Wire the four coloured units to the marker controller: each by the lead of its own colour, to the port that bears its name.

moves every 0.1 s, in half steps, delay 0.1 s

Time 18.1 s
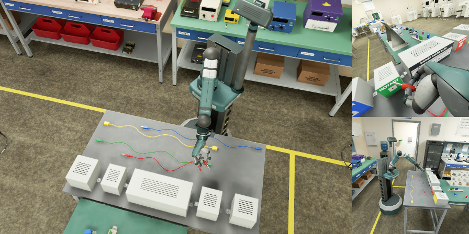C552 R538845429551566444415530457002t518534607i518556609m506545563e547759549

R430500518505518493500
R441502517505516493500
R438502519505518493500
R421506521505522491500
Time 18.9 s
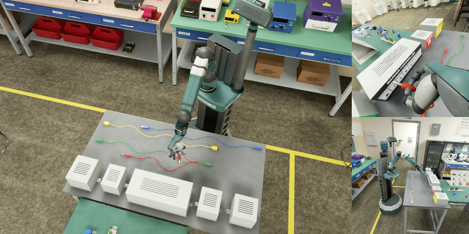C552 R503847438538564433411545492002t518534607i518556609m506545563e538760550

R406548526506526489500
R410554521503526491500
R416556517503524491500
R421556513503522492500
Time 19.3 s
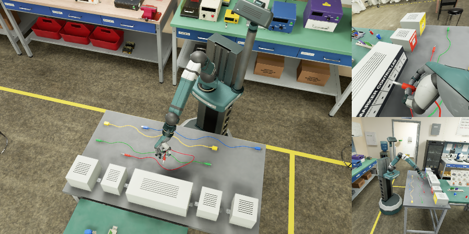C552 R483857443529564429415552511002t518534607i518557609m506545563e530764546

R425558510503520492500
R428552505502518494500
R436546496502514494500
R440538490502512494500
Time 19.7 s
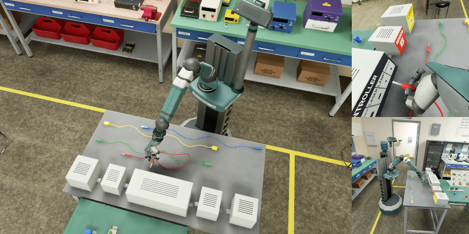C552 R467869444523563426421557525002t518534607i518557609m506545563e521773540

R448532486501512496500
R467518493
R488506498500502500500
hold
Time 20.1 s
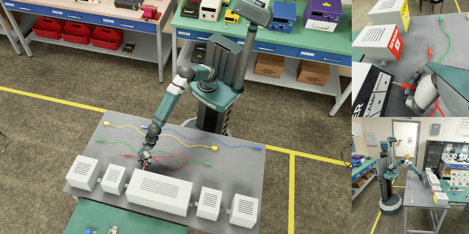C552 R456876442519564425425559531002t518534607i518557609m506545563e514781535

hold
hold
hold
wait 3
R498498495506492500500
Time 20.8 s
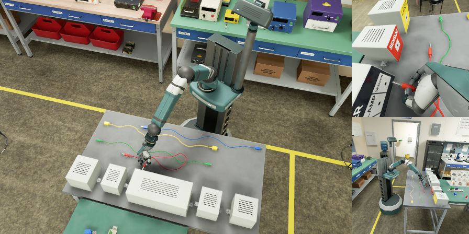C552 R456876442519564425425559531002t518534607i518557609m506545563e514781535

R496498488515484501500
R495498485516480502500
R496498486515482501500
R497498490508488501500
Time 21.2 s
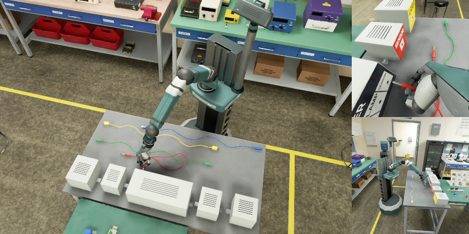C552 R456876440526570433422556528002t518534607i518557609m506545563e513784533

hold
hold
hold
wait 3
R498500493
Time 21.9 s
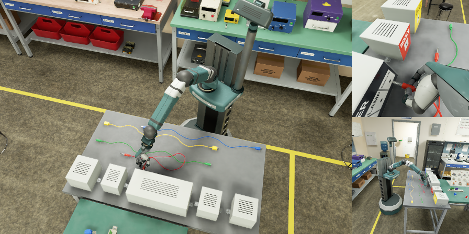C552 R456876439529572437421555526002t518534607i518556609m506545563e512786532

R498500487502498501500
R496500486
R496500488500498500500
hold
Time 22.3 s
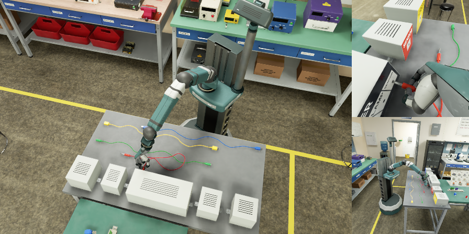C552 R455876437530573438420555526002t518534607i518557609m506545563e512788531

hold
R500502500
hold
hold
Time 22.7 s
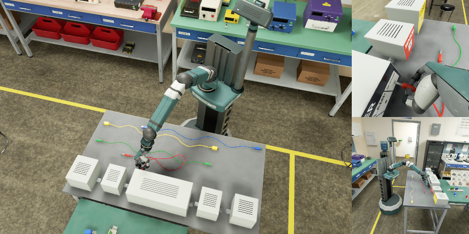C552 R455876436530572438420554525002t518534607i518557609m506545563e512789530

hold
R498500493492508499500
R496502488485516501500
R496502486480518502500
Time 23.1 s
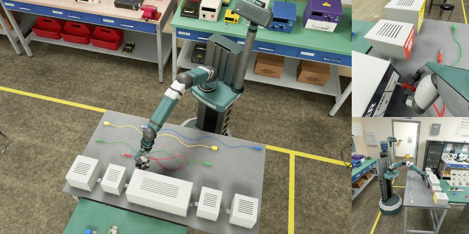C552 R455876435528571435421555526002t518534607i518557609m506545563e512789530

R495500483481518500500t502518490i504482487
R494500481485514499500
R493502483491510497500
R493500483495508496500
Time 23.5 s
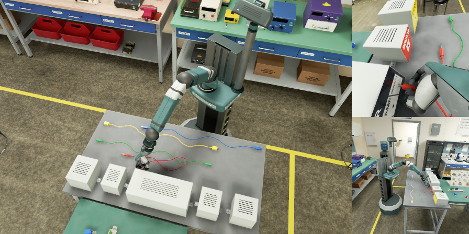C552 R454876432519562424424558528002t517534607i518557609m506545563e513788531

R494500481499506496500
R493500478502504494500
R493502476502504494500
R495502479501504496500
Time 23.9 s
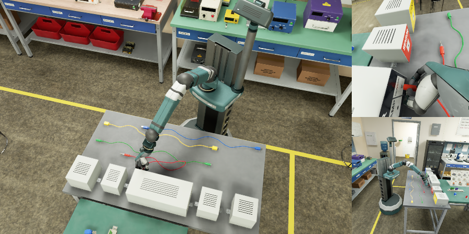C552 R453875430518561422427561531002t515534606i519557609m506545563e512790529

R494502481501504496500
hold
R495502485
hold
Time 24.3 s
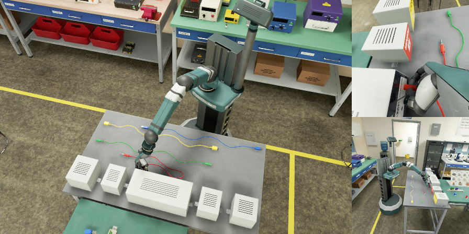C552 R453875428517561422430563534002t514534606i518557609m506545563e512792528

R496502486
hold
hold
hold
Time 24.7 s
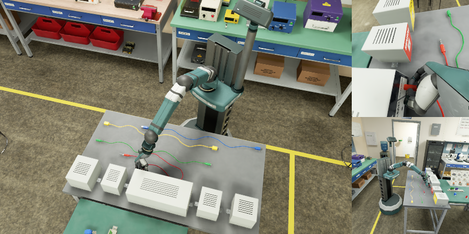C552 R453875428517561422430563534002t514534606i518557609m506545563e512792528

R498502495497492508500
R499502502495486513500
R499502502497490509500
hold
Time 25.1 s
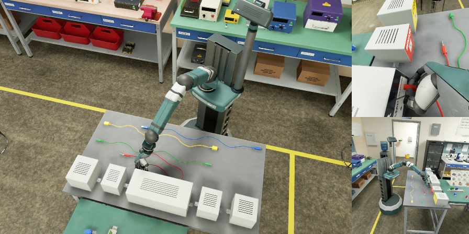C552 R453875429518560422425560529002t516534606i519557609m506545563e512790529

R500500500
hold
Rt503514493i503486491
Rt501505498i501495498
Rt500499500i500501500
Rt500497500i500503500
Rt500494501i500505499
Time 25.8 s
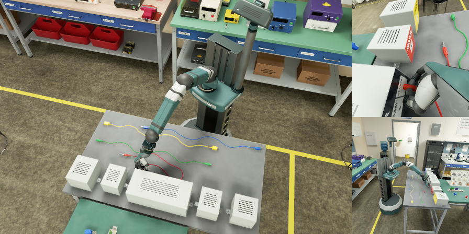C552 R453875429518560422424559528003t516534606i518558609m506545563e512790529

R500502500t500489501i499512499m500499505
Rt501493501i499510499m500500506
Rt501498499i499505499
Rm500501505
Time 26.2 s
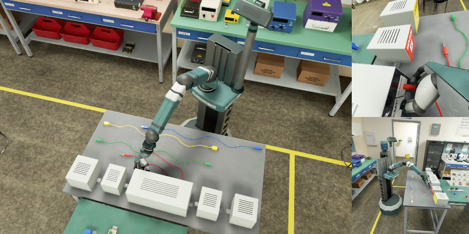C552 R453875429518560422424559528017t516524607i518568608m506544566e512790529

Ri500499500m500498507
R500502500500500500500t500501500m500498508
R499496510m499499508
R498490523500502500500m499501507
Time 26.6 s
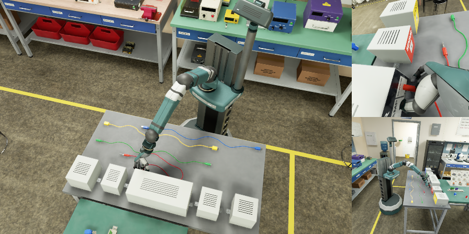C552 R453875429518560422424559528016t517525606i517569608m507543572e512790529

R501484534500504500500
R502478543m500501500
R508478549500504500500m500500498
R513482549
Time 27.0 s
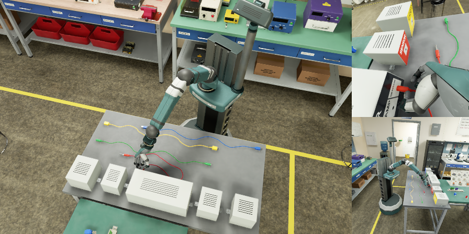C552 R453872436517560422425559529015t517526606i517569608m506544578e514783534

R510488533500502500500m500500498
Rm500500498
hold
hold
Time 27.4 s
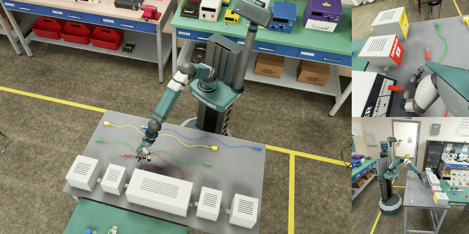C552 R455869443515560421425559530015t517526606i517568608m506544575e516777538

R483490511503490510500
R467482522505480521500
R460480528506476525500
R460480528506476525500
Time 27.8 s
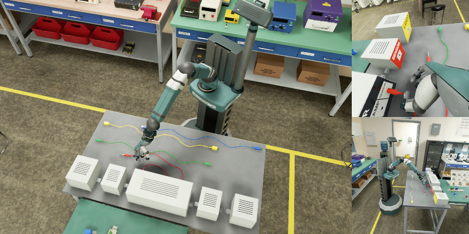C552 R451867445517563424419553526015t517526606i517568608m506543574e515776540

R461478527508478526500
R461480527508478526500
R461480527510478527500
R461482527510478527500
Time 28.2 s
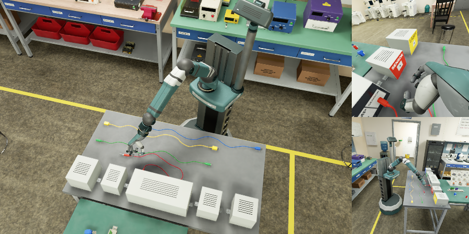C552 R443863451517570430407535512015t517526606i517568608m506543574e513774544

R461482527510480525500
R461484527512480525500
R461486527512480525500
R464488525512480527500
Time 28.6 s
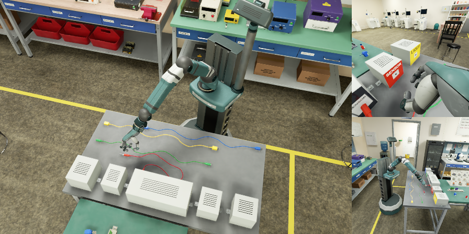C552 R434860457513578439401515499015t517526606i517568608m506543574e511773547

R464492525512482527500
R462494525514482526500
R462496525514482526500
R462496523514482526500
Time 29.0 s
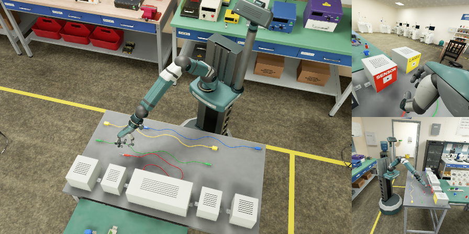C552 R426858463504585448401496485015t517526606i517568608m506543574e509773549

R464498523516482527500
R464500525516484527500
R464500523516484527500
R462500523519484526500
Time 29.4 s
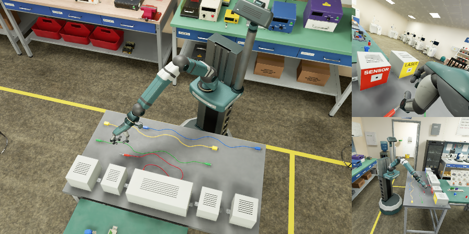C552 R418858468493591458407479470015t517526606i517568608m506543574e506774551

R462500523519484526500
R464502523519486526500
R464502523519486524500
R464504523522486522500
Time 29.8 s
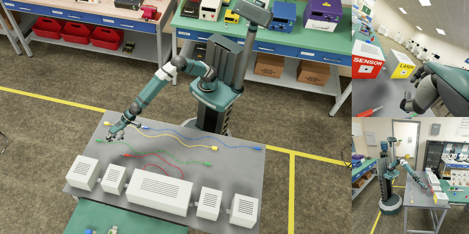C552 R409858473479593470417467456015t517526606i517568608m506543574e503776552

R464508523524486521500
R464510523524486521500
R462512525527486520500
R464514525528486518500
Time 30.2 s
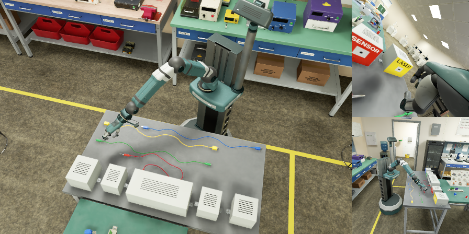C552 R401859479466592483428463441015t517526606i517568608m506543574e500779552

R464516523528486516500
R464518523529484514500
R462518525529484514500
R464520525530484512500
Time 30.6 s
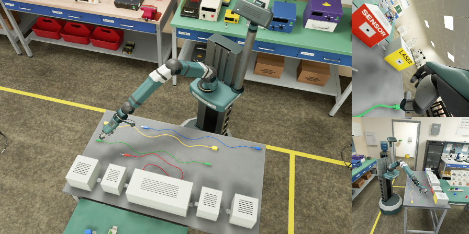C552 R392863485456590498440469426015t517526606i517568608m506543574e496783552

R464518523530484512500
R464520523530484512500
R464520525530484512500
R464520525530482512500
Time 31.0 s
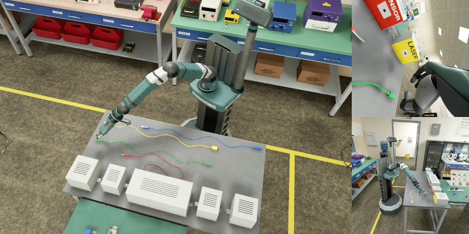C552 R384867490447584511453482414015t517526606i517568608m506543574e491789552

R464520523530482511500
R467518522526484509500
R478510515516490508500
hold
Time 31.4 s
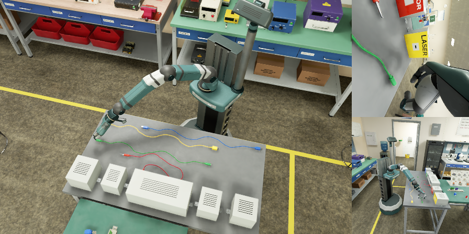C552 R376871496438576521465498406015t517526606i517568608m506543574e487796553

R500500500500500500500
hold
hold
R504520489500498500500
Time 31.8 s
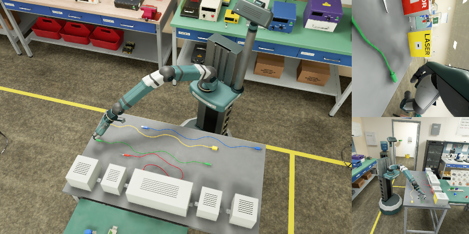C552 R375871496437574522467500406015t517526606i517568608m506543574e486797553

R506540477
R506546477500496500500
R505538485
R503530492
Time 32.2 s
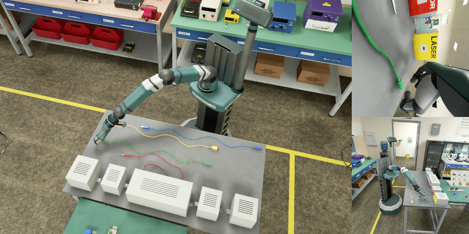C552 R376879492436574521469500405015t517526606i517568608m506543574e485801550

R501528496
R503524499
R502522501
R502514501
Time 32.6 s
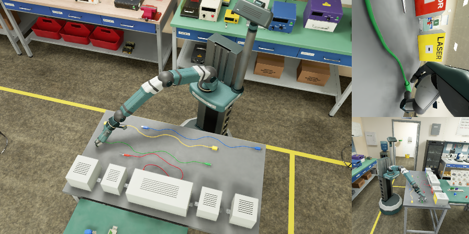C552 R376885492436574521469500405015t517526606i517568608m506543574e485804549

R500504500
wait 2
Rt500505500i500495500
hold
Rt501504500i501495500
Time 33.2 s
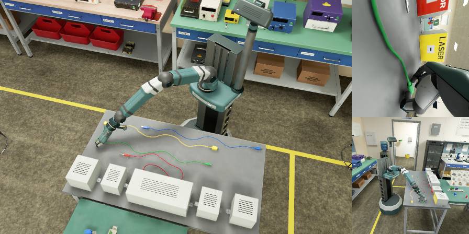C552 R376886492436574521469500405014t517527606i517567608m506543574e484805549

Ri501495500
Ri501495500
Rt500502500i500495500
Rt500503500i500495500
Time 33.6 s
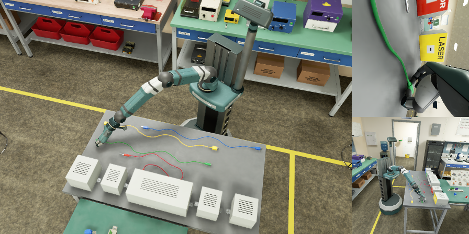C552 R376886492436574521469500405006t518531606i518561608m506543574e484805549

Rt500503500i500495500
Rt500499499i500499499
Rt500501498i500497498m500500498
Rt501502498i501497498m500500497
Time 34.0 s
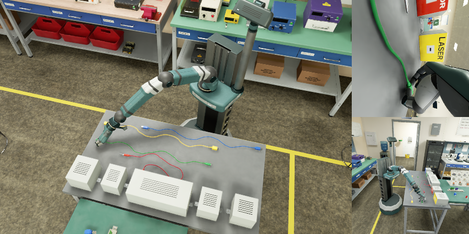C552 R377886492436574521469500405004t517532607i518558608m506543574e484805549

Rm500500497
Rt500501500i500498499m500500497
Rm500500497
Rm500500497
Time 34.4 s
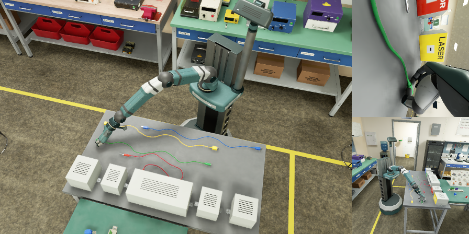C552 R377886492436574521469500405003t518533606i519558608m506543571e484805549

hold
R498504499
hold
R500504500
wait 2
Rt500505498i501494497
